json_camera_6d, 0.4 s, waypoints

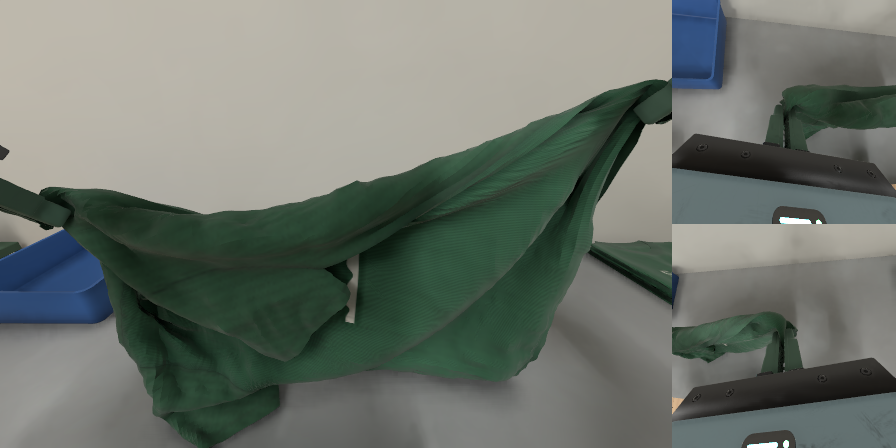R 300 -108 238, -14 43 89, 98 -9 19, 4. L -302 -11 270, 14 42 90, 98 9 -19, 4. Base. Head 0 26. Camera 436, 0 -90 -43
{"right": {"position": [0.300, -0.108, 0.238], "rotation": [-0.159, -0.901, 0.404, 0.977, -0.086, 0.194], "gripper": 0.004}, "left": {"position": [-0.302, -0.011, 0.270], "rotation": [0.160, -0.905, 0.394, 0.978, 0.090, -0.190], "gripper": 0.004}, "base": [0.000, 0.000, 0.000], "head": [0.001, 0.449]}

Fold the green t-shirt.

{"right": {"position": [0.300, -0.093, 0.310], "rotation": [-0.147, -0.925, 0.350, 0.978, -0.083, 0.192], "gripper": 0.002}, "left": {"position": [-0.302, 0.001, 0.335], "rotation": [0.157, -0.911, 0.381, 0.978, 0.090, -0.189], "gripper": 0.006}, "base": [0.000, 0.000, -0.001], "head": [0.001, 0.451]}
